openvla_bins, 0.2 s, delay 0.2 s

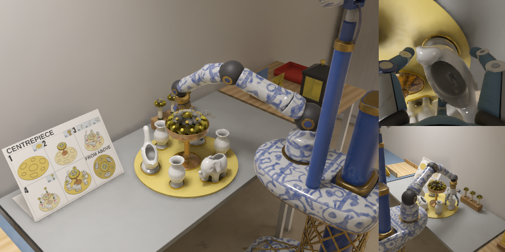R 15 36 1944, 23 82 52, 96 -28 1, 117, tips 0 -67 147, 59 34 147, -56 32 147. Base. Camera 1130, 1 -85 -53

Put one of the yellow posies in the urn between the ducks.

127 123 125 128 128 128 209 128 128 128 128 128 128 128 128 128 128 128 128
